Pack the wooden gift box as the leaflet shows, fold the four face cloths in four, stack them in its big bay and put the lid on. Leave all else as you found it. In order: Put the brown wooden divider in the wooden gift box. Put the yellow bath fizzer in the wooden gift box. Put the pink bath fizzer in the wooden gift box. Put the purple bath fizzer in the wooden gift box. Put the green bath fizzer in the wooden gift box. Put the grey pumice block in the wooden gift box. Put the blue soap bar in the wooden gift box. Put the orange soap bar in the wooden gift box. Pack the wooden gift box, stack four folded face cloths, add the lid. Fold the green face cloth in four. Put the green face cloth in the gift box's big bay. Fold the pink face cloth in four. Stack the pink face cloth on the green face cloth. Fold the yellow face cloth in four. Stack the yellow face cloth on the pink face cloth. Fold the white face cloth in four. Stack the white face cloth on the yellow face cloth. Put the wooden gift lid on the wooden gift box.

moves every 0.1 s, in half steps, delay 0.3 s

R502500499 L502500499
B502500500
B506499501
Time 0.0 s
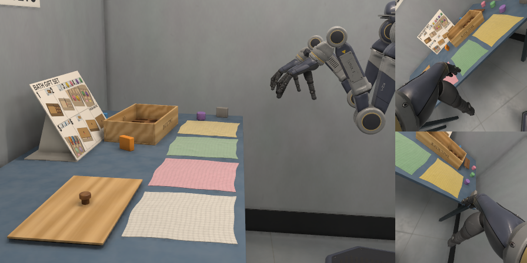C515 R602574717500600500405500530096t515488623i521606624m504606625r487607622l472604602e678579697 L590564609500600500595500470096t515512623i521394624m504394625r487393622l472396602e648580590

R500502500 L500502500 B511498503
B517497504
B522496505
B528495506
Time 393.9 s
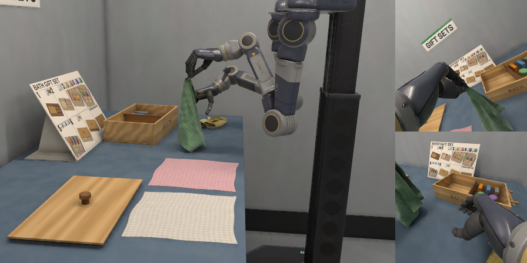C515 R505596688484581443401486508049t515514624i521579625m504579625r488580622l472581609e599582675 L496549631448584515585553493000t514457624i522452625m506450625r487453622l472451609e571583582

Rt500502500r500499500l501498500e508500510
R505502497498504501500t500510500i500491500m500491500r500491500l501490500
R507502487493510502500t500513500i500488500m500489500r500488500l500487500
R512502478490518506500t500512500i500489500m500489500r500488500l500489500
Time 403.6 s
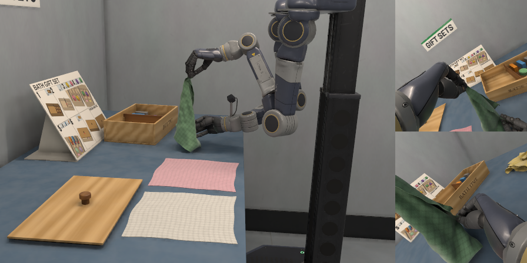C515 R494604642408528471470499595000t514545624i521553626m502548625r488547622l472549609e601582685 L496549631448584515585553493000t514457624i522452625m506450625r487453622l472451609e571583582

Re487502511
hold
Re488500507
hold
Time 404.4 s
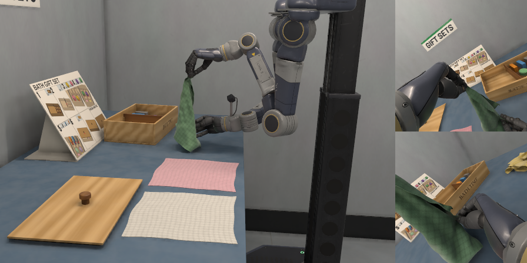C515 R494604642408528471470499595000t514545624i521553626m502548625r488547622l472549609e596583689 L496549631448584515585553493000t514457624i522452625m506450625r487453622l472451609e571583582

hold
Re493500504
hold
hold
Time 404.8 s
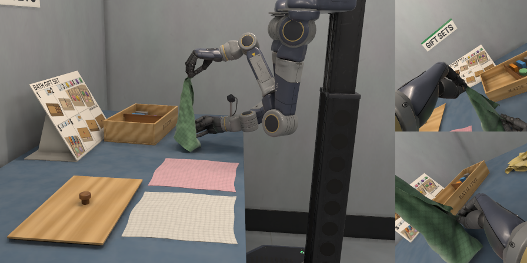C515 R494604642408528472470500595000t514545624i521553626m502548625r488547622l472549609e595583690 L496549631448584515585553493000t514457624i522452625m506450625r487453622l472451609e571583582

hold
hold
hold
Re493500504
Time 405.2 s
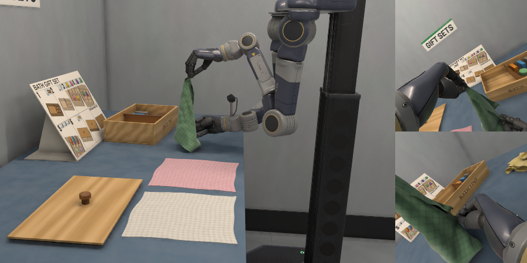C515 R494604642408528471470499595000t514545624i521553626m502548625r488547622l472549609e594583691 L496549631448584515585553493000t514457624i522452625m506450625r487453622l472451609e571583582

hold
hold
hold
R502496507503496497500e498500516 L503500497
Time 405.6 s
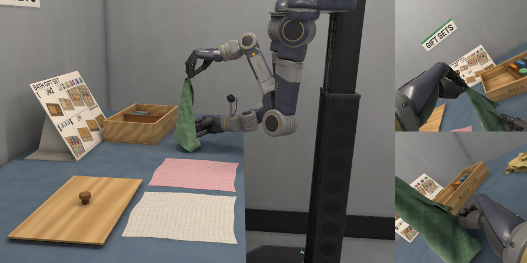C515 R494604642408528472470499595000t514545624i521553626m502548625r488547622l472549609e594583691 L496549631448584515585553493000t514457624i522452625m506450625r487453622l472451609e571583582

R503492511505490495500 L501500494
R505484520510484492500 L502502492
R505480528515480489500 L502500492
R505480528516480487500 L502500490
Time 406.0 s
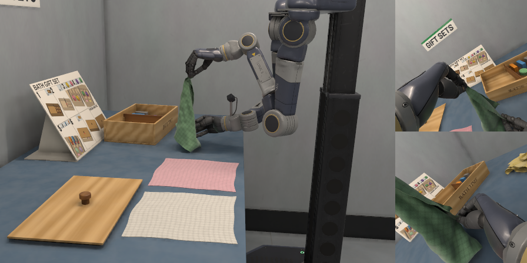C515 R495604642409529470468499595000t514545624i521553626m502548625r488547622l472549609e593583692 L496549630448584515585553493000t514457624i522452625m506450625r487453622l472451609e571583582

R506478526515480489500 L503500488
R506478526515478489500 L503500488500500498500
R506478526515478489500 L501500490
R504476524517480490500 L501500490
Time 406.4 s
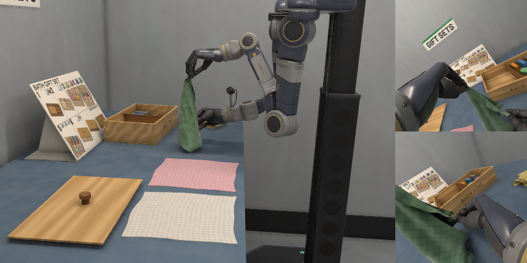C515 R496599648417540461454493589000t514546624i521553626m502549625r488547622l472549609e597581703 L496549628448584514585553493000t514457624i522452625m506450625r487453622l472451609e573583582

R503476521518482492500 L501502488
R503474519520482493500 L501502488
R503474521520482493500i498477489 L501500490499500498500
R501474521520482493500 L501500490
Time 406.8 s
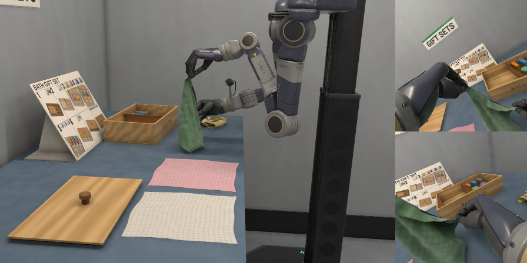C515 R497594653428552454440486579000t514546624i521553626m502549625r488547622l472549609e601577712 L496549626449585515585552494000t514457624i522452625m506450625r487453622l472451609e573583581

R501472521521482491500 L501502490
R501472519520482493500e496488522 L501502488
R502472517520484493500 L501500488
R503470513520486495500 L499500489
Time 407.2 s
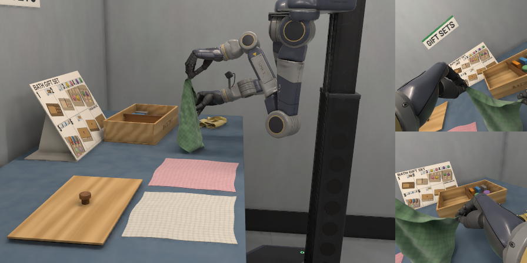C515 R497589658438563454429479567000t514547624i522554627m502550625r488547622l472549609e604574717 L496549624450586514586551493000t514457624i522452625m506450625r487453622l472451609e574583581

R504468509519486497500 L499500489500500498500
R502468509519488499500 L501500488
R502468509519490499500 L501500488
R502466507519490499500 L501502490
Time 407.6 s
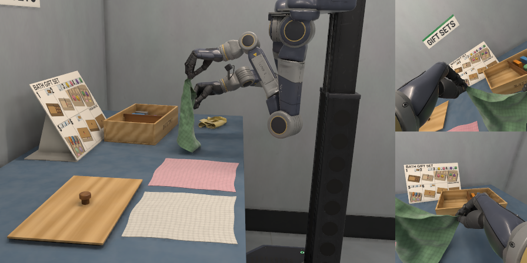C515 R498582661446573457421473554000t514548623i522554627m502550625r488547622l472549609e603573721 L496549621450586514586551493000t514457624i522452625m506450625r487453622l472451609e575583580

R502466507519488499500 L501502490
R502468509521488497500e480504499 L501500490500500498500
R502468509521490499500e477508492 L501500490
R503470503518492501500e492520465 L499500487
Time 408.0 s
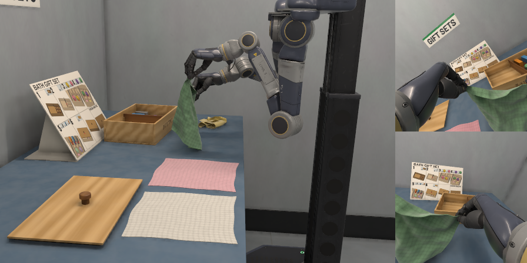C515 R498575663451579464416467543000t514548623i522554627m502550625r488547622l472549609e600573721 L496549619451586514586550493000t514457624i522452625m506450625r487453622l472451609e576583580

R502482500e502518461 L501502488
Re503506482 L502500492
hold
hold
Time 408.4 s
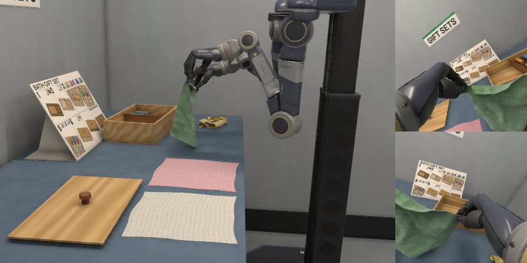C515 R499568665453584472413462532000t514548623i522554627m502550625r488547622l472549609e597576717 L496549617452586515587549493000t514457624i522452625m506450625r487453622l472451609e576583580

L500502500
R502500499502500500500
hold
hold
